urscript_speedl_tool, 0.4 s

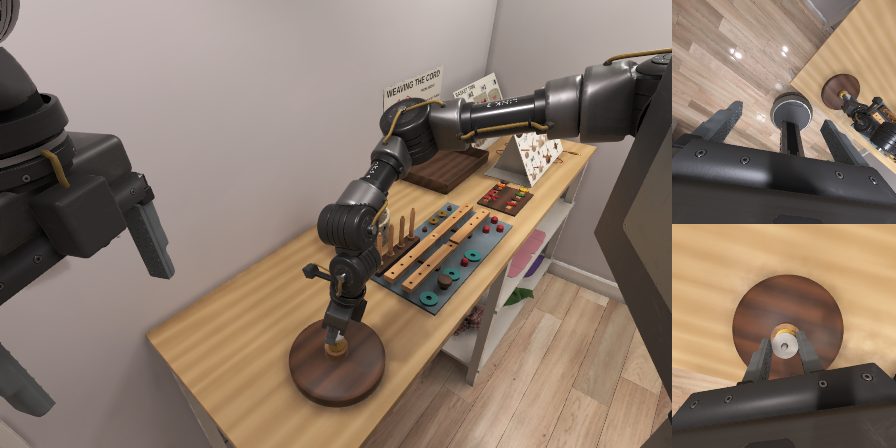R -39 644 511, -24 97 8, 30 0 96, 35. L -179 201 177, 0 100 0, 28 0 96, 110. Camera 1552, -3 58 82, 100 5 0

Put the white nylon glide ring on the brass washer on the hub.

speedl(in_tool([-0.014, 0.000, 0.052, 0.00, 0.00, 0.00]), a=5) # right
rq_move(254) # right
speedl(in_tool([0.000, 0.000, 0.000, 0.00, 0.00, 0.00]), a=5) # left
rq_move(0) # left
